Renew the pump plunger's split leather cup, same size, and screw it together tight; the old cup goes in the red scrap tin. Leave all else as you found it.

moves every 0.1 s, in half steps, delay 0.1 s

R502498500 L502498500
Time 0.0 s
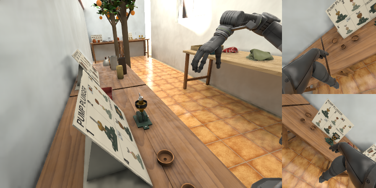C524 R577544410500600500407500464096t515488623i521606624m504606625r487607622l472604602e666503459 L580548304500600500593500536096t515512623i521394624m504394625r487393622l472396602e638513242

E510510
E532534
R504496497 E558562
E573579
E566571
hold
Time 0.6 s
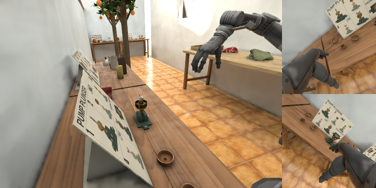C524 R577544410500600500407500464096t515488623i521606624m504606625r487607622l472604602e666503459 L580548304500600500593500536096t515512623i521394624m504394625r487393622l472396602e637513242

hold
hold
hold
hold
hold
hold
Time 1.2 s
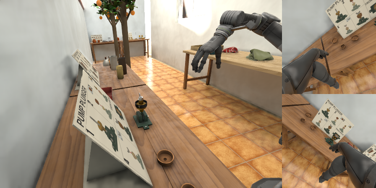C524 R577544410500600500407500464096t515488623i521606624m504606625r487607622l472604602e666503459 L580548304500600500593500536096t515512623i521394624m504394625r487393622l472396602e637513242

B501499500
B503494500
L502498498 B507486500
B512476500
B517468500
R495502503 B521460500
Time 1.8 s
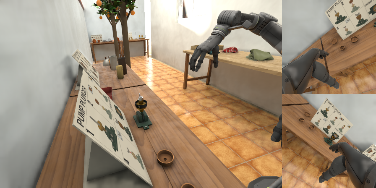C524 R573544413500600500407500464096t515488623i521606624m504606625r487607622l472604602e662503463 L576548307500600500593500536096t515512623i521394624m504394625r487393622l472396602e633513246

B525452500
B527447499
B530442499
B531438499
B533436500
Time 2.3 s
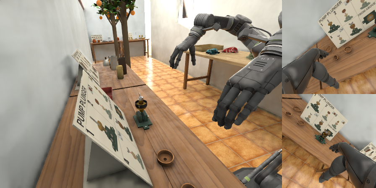C524 R555544430500600500406500465096t515488623i521606624m504606625r487607622l472604602e641503482 L558548324500600500594500535096t515512623i521394624m504394625r487393622l472396602e612513265

B533435500
B534435500
B533436500
B532439500
B529443499
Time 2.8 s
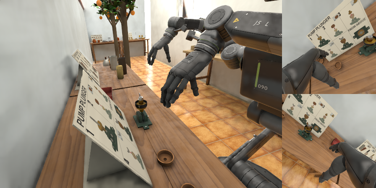C524 R524544458500600500406500465096t515488623i521606624m504606625r487607622l472604602e614503507 L527548352500600500594500535096t515512623i521394624m504394625r487393622l472396602e585513289

B527448499
B524454500
B520461500
B516469500
B512477500
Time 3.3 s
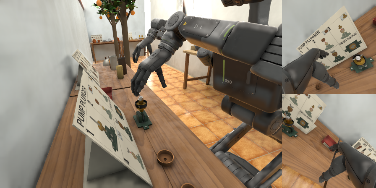C524 R503544477500600500406500465096t515488623i521606624m504606625r487607622l472604602e593503526 L505549371500600500594500535096t515512623i521394624m504394625r487393622l472396602e563513309

B508485500
hold
hold
hold
hold
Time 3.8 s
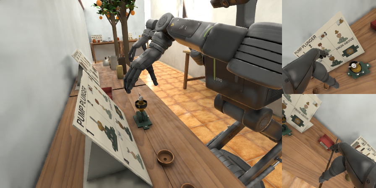C524 R497544482500600500406500465096t515488623i521606624m504606625r487607622l472604602e587503531 L500548376500600500594500535096t515512623i521394624m504394625r487393622l472396602e558513314

hold
hold
hold
hold
hold
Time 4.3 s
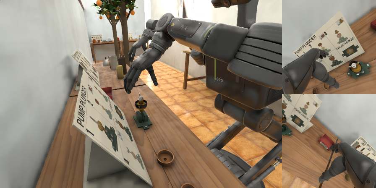C524 R497544482500600500406500465096t515488623i521606624m504606625r487607622l472604602e587503531 L500549376500600500594500535096t515512623i521394624m504394625r487393622l472396602e557513314

hold
Li501500500r500511501l500502501
Li502500500m501500500r500542494l502524507
Lm502500500r502564467l506554496
Li502500500r503553447l507562468
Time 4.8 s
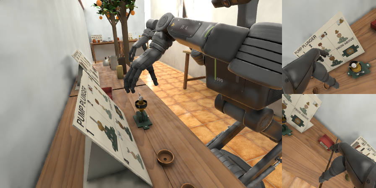C524 R497544482500600500406500465096t515488623i521606624m504606625r487607622l472604602e587503531 L500548376500600500594500535096t515512623i522395624m504394625r487408622l472401605e557513314

Lr502525453l504539454
Ll502513465
Ll501500485
Lr500499497l501500497
Lr500500498l501500498
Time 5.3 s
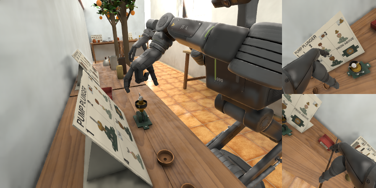C524 R497544482500600500406500465096t515488623i521606624m504606625r487607622l472604602e587503531 L500548376500600500594500535096t515512623i524395624m506394625r490460568l479461563e557513314

Ri501500500r500489501l500498501 Ll500500498
Ri502500500m501500500r500458494l502476507
Rm502500500r502436467l506446496 Ll500500498
Ri502500500m502500500r503448447l507438468
Rr502476454l504461454
Rr501496475l502487462
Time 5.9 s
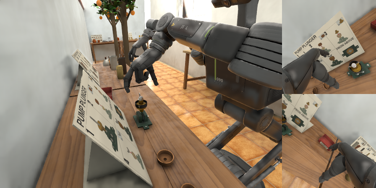C524 R497544482500600500406500465096t515488623i523605624m506606625r489543592l477551599e587503531 L500548376500600500594500535096t515512623i524395624m506394625r490460566l479461561e557513314

Rr500500493l500501484 Ll500500499
Rl501500495 Li500502501
Rr500500498 L501498506500508500500t500494501i500509501m500506500
Rl501500498 L499500516500518500500t500489501i500514501m500512500
L497502528500530500500t500489501i500512500m500512500
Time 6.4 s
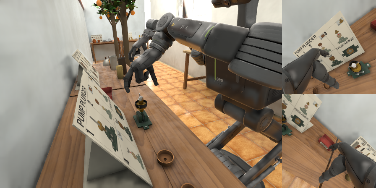C524 R497544482500600500406500465096t515488623i524605624m506606625r490540567l479539561e587503531 L500548377500600500594500534096t515511623i524398625m506395625r490460566l478461560e557513314

Rl500500499 L496502532500536500500t500488500i500510499m500512500
L498502534500540500500t500493500i500504500m500510500
L498502536502540500500t500494500i500504500m500505500
L498502536502540502500m501500500
L496502536502540502500t500492500i500505500m500502500r500499499l501499499
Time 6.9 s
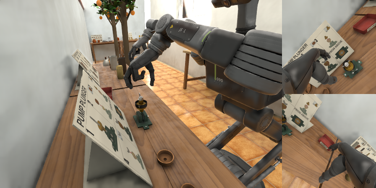C524 R497544482500600500406500465096t515488623i524605624m506606625r490540566l479539560e587503531 L499549384501600500600499507068t515496624i524412625m506412625r490460566l478461560e556516314

L496504536500540500500t500498500i500501500m500502500r500499500l501500500
L496508536500540500500t500494500i500503500m500504500e492512509
L499520530502536500500t500502500i500498500m500501500r500500501
L500538522502528500500
R502498498 L500540514502516500500i500498500
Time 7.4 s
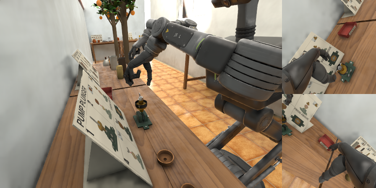C524 R497544482500600500406500465096t515488623i524605624m506606625r490540566l479539560e587503531 L497552393500600500597500474059t515490624i524416625m506415625r490460566l479461560e555519316

L501528506t500501500
L502514500500502502500
hold
hold
L502498498
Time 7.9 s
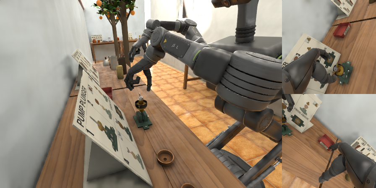C524 R497544482500600500406500465096t515488623i524605624m506606625r490540566l479539560e587503531 L497558395500600500594500467063t515492624i524414625m506414625r490460566l479461560e554524315

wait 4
L504496499
hold
L504496499
hold
hold
L483502495t500496500i500503500m500503500
L461510491t500495500i500505500m500505500
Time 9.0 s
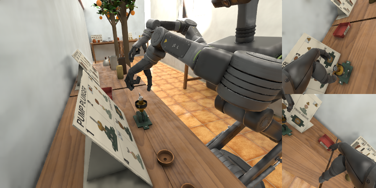C524 R497544482500600500406500465096t515488623i524605624m506606625r490540566l479539560e587503531 L497558395500600500594500467063t515492624i524414625m506414625r490460566l479461560e554524315

L443522488t500495500i500505500m500505500
L443532490t500497500i500502500m500502500
L461540491500500500500t501487499i499506500m500506499r500500498l500499498
L487544496t500499500i500501500m500501500r500500499l500499500
L512530492t500491499i500506499m500506499r500500498l500500499
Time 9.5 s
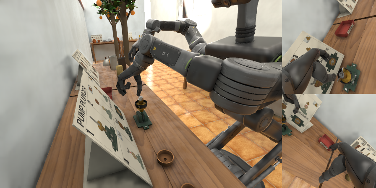C524 R497544482500600500406500465096t515488623i524605624m506606625r490540566l479539560e587503531 L486564393500600500594499467050t515485624i524420625m506420625r490460566l479461559e552529318

L528512489t499505500i501499500m500498500r500500501l500500501e510502477
L542498493i500499500
L549496509
L544498530
L531498544t501505500
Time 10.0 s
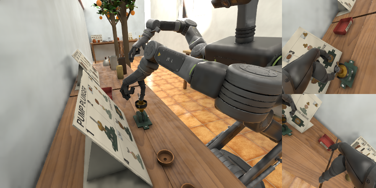C524 R497544482500600500406500465096t515488623i524605624m506606625r490540566l479539560e587503531 L492568392500600500594500467047t514483624i524421625m506421625r490460566l478461559e553530315

L507496552t502504500
L487496551t503504501
L463496536t504501501
L452498518t505499501
L450498493t505496500
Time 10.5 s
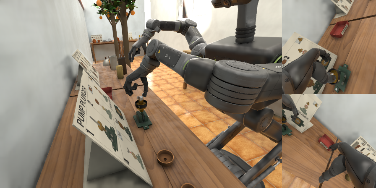C524 R497544482500600500406500465096t515488623i524605624m506606625r490540566l479539560e587503531 L492568402500600500594499467055t513491624i523421625m506420625r490460566l478461560e550529323

L456498472t503493500e500500502
L473496455t501492500e510498477
L492496444t498491500
L517498446t496493500
L536500456t494496499
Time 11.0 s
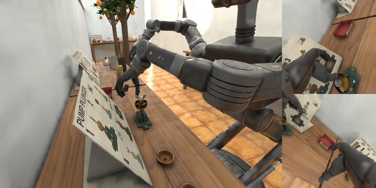C524 R497544482500600500406500465096t515488623i524605624m506606625r490540566l479539560e587503531 L484568397500600500594500467050t521486625i523421625m506420625r490460566l478461560e550530322

L551500476t493500499
L555498497t493503500
L549498523t495506500
L536496541t498507501
L513496551t501507500
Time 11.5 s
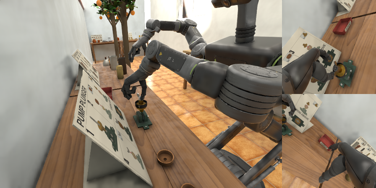C524 R497544482500600500406500465096t515488623i524605624m506606625r490540566l479539560e587503531 L493568393500600500595500467044t512480624i523421625m506420625r490460566l478461560e553530315

L493496552t503507501e480492547
L471498540t505504500e482492546
L457498525t506501501
L451498500t507497500
L453498480t505494500
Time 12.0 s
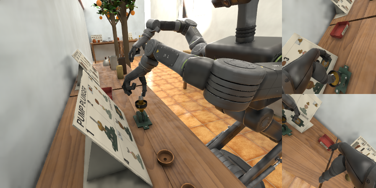C524 R497544482500600500406500465096t515488623i524605624m506606625r490540566l479539560e587503531 L491568402501600500594499467057t512492624i523421625m506420625r490460566l478461560e550529324

L466496460t503492500
L485496449t500491500
L510496445t497492500
L531498451t495494500
L548498468t493498500
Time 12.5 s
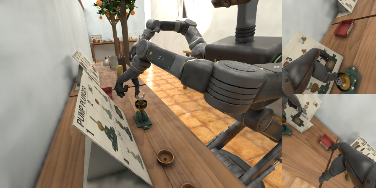C524 R497544482500600500406500465096t515488623i524605624m506606625r490540566l479539560e587503531 L484567395500600500594500467048t521484624i523421625m506420625r490460566l478461560e550530321

L555500487t493502500e516494468
L552498515t494505500
L542498536t497506500
L522496550t500507500
L501498553
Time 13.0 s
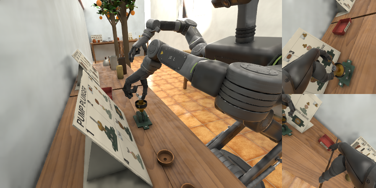C524 R497544482500600500406500465096t515488623i524605624m506606625r490540566l479539560e587503531 L494567394500600500594500467045t511481624i523421625m506420625r490460566l478461560e553529315

L476496545t504505501
L460496532t506502501
L450496508t507499501
L452498485t506495500
L462498463t504493500
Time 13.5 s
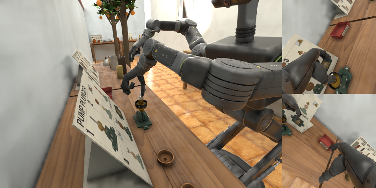C524 R497544482500600500406500465096t515488623i524605624m506606625r490540566l479539560e587503531 L490567403501600500594499467056t513492625i523421625m506420625r490460566l478461560e549529325

L478498452t501492500e511500473
L503498446t498492500
L523496447t495494499
L543498463t493497499
L552498481t492501500
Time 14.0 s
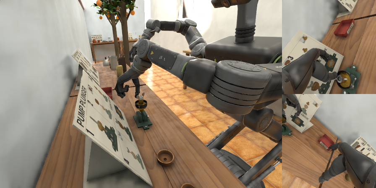C524 R497544482500600500406500465096t515488623i524605624m506606625r490540566l479539560e587503531 L485567394500600500594500467046t521482624i523421625m506420625r490460566l478461560e551530319

L556500508t494504500
L548498529t496506500
L528498548t500506500
L507496554t502506501
L483496550t504506501
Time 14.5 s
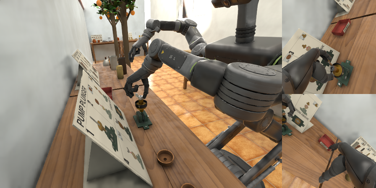C524 R497544482500600500406500465096t515488623i524605624m506606625r490540566l479539560e587503531 L495567396500600500594500467047t510483623i523421625m506420625r490460566l478461560e553530316

L465496537t505503501e482492546
L453498514t506500500
L448498493t506497500
L457498468t504494500
L471496454t502492500
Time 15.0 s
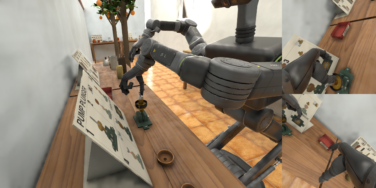C524 R497544482500600500406500465096t515488623i524605624m506606625r490540566l479539560e587503531 L487567402501600500594499467057t516493624i523421625m506420625r490460566l478461560e549529325

L495496444t499491500
L517498446t496492500
L538500456t494495500
L551500474t492499500
L555498499t493503500e512492478
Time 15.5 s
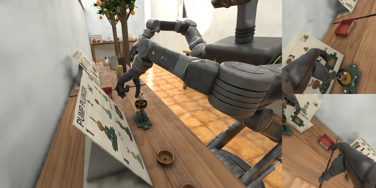C524 R497544482500600500406500465096t515488623i524605624m506606625r490540566l479539560e587503531 L486566394500600500594500467045t521481624i523421625m506420625r490460566l478461560e552530318

L551498523t495506500e502490498
L531496542t500505500e493490519
L512498549e484494536
L495498540t502502500
L488498524
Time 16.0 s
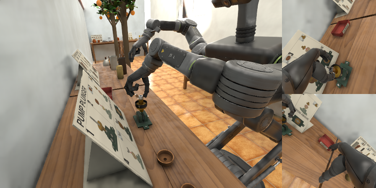C524 R497544482500600500406500465096t515488623i524605624m506606625r490540566l479539560e587503531 L495566398500600500594500467049t513485624i523421625m506420625r490460566l478461560e552529318

L490496508
L497496504t501500500
hold
hold
hold
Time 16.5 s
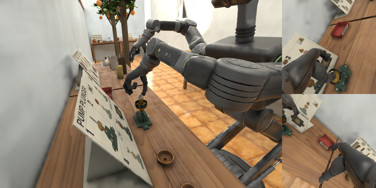C524 R497544482500600500406500465096t515488623i524605624m506606625r490540566l479539560e587503531 L493566401500600500594500467050t515485624i523421625m506420625r490460566l478461560e550528321

L510502490t500495500i500505500m500505500
L518504481m500510500
L523506474t500495500i500505500
L519506475t500496500i500505500m500504500
L515504474t500496500i500505500m500502500
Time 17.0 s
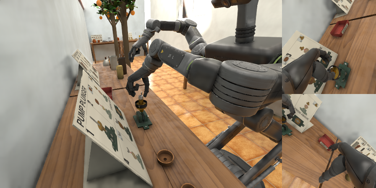C524 R497544482500600500406500465096t515488623i524605624m506606625r490540566l479539560e587503531 L495567399500600500594500467039t515481624i523426625m506428625r490460566l478461560e552529318

L510504477i500504500m500504500
L507502485t500496500i500505500
Lt500496500i500505500m500504500
Lt500496500m500504500
Lt500496500i500505500m500504500
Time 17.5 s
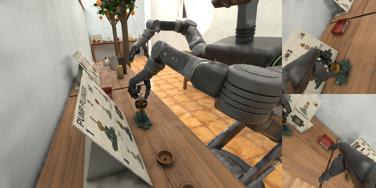C524 R497544482500600500406500465096t515488623i524605624m506606625r490540566l479539560e587503531 L497569395500600500594500467026t515475624i523434625m506434625r490460566l478461560e553530314

Lt500496500i500505500m500504500
Lt500495500i500505500m500504500
Lt500495500i500505500m500504500
L502498498t499500500i500500499m500504500
Lt500496499i500502499m500501500
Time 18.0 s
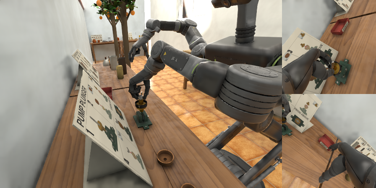C524 R497544482500600500406500465096t515488623i524605624m506606625r490540566l479539560e587503531 L497569395500600500594500467017t515471625i524439626m506439625r490460566l478461560e553530314

Lt501489497i499505498m500503498r500500498l501500499
Lt502482495i499509498m500506497r500500497l501500497
R503498494t500503501i500494501m500497500 Lt501486496i499507498m500505497
R503500472500494500500t500508501i500489501m500492500 L502496498m500505498r500500497
R502504441500486500500t500512501i500486501m500488500 Lr500500497l501500498
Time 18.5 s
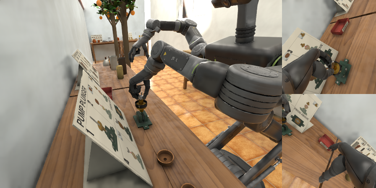C524 R497544482500600500406500465096t515489623i524602625m506605625r490540566l479539560e587503531 L497569394500600500594500467015t515470624i524439625m506440625r490460563l479460557e553530314

R502510407500478500500t500511501i500488500m500488500 L502492498l500500498
R502512385500474500500t500512500i500489500m500488500e424500493 L500486498r500500497l500500498
R504514373500472500500t500512500i500489500m500488500e414492483 L502468498l500500498
R502514370500470502500t500511500i500489500m500488500e412476470 L503452496r500499497l500499498
R502514370500470502500t500511500i500489500m500488500e418458455 L512434478502496500500
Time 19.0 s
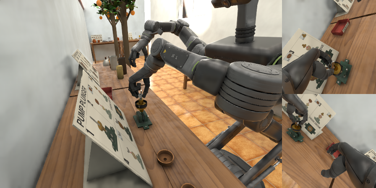C524 R497547458501600501415501448061t515508625i524582626m506586625r490540566l479539560e573502529 L497565394500600500594500467015t515469624i524439625m506440625r490460559l479460554e553529314

R502512370498470502500t500510500i500489500m500488500e424440438 L518430454502492500500t502488497r500499498l500499498
R505514369498470500500t500510500i500494500m500489500 L530448422502486500500
R504512371498470500500t500509500i500495500m500495500 L538474399500484500500e551486428
R502514370498470502500t500503500i500498500m500496500 L544494386500482500500r500499499l500499499
R500514370498470502500t500503500 L543498382498480500500t502486496i498508498m499506498
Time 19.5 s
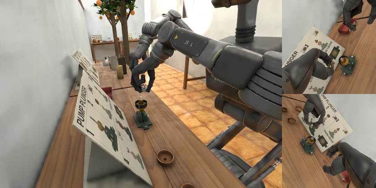C524 R497551428501600501430501429033t515522625i524570626m506571625r490540566l479539560e554489514 L503555379500600501597500476015t515470624i524439625m506440625r490459557l478459552e560523305

R502514370498470502500t500503499i500497499m500497499e423474403 L543498384500480500500t502484495i498509497m499507497
R502516374498472500500t500502500i500500499m501500500e414500412 L543500384500480500500t502483495i498510497r499499499
R503530389498474500500e413524426 L545500384500480498500t501485495i499509497m500506497
R501546411498480502500i500502500m500501500e419540441 L545500384498480498500t501488496i499508497m500504498r499499499
R501562445498488502500i500501501e435550464 L544500386498480498500
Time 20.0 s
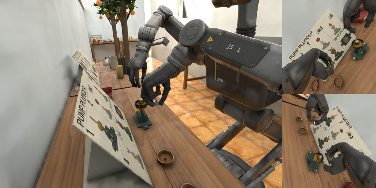C524 R497557400501600501448501415030t515524625i524569625m507569625r490540566l479539560e535485493 L512555351500600501600500492014t516469624i524439626m506441625r490458556l478458551e578525287

R500568476498494502500e448554485 L542500386498480500500r500499500
R501566494e460554499 L542500386500480500500i499507498
R502552500e469546503 L542498386500480500500
R502532500e481530503 L544500388500480500500
L541500391498480500500
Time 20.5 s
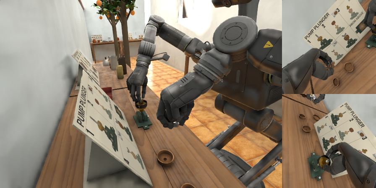C524 R497571394500600500451500413030t515524625i524570626m506569625r490540566l479539560e523496489 L522555324500600501600500508015t516470624i524439625m506440625r490457556l478458551e600529275

L534500409498484500500
L527498430500488498500
L514498464t501487496i498508497m500505498
L506498487500498500500t501487497
hold
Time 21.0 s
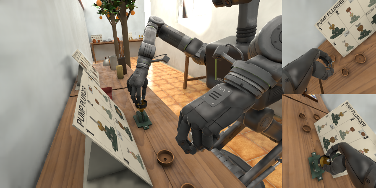C524 R497572394500600500451500413030t515524625i524570626m506569625r490540566l479539560e522498489 L528556307500600501598500519014t516469624i524439625m506440625r490457556l478458551e616531271

hold
R502498502
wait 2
R501496504 L499496504
hold
L499496504
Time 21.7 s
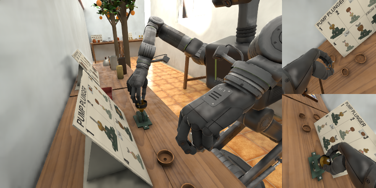C524 R497572394500600500451500413030t515524625i524570626m506569625r490540566l479539560e522498489 L528556307500600501598500518015t515470624i524440625m506441625r490457556l478458551e616531271

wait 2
L502498502
Rt500506500i500494500m500496501
R502502502
Rt500506500i500494500m500495500
Rt500505500i500494500m500494500
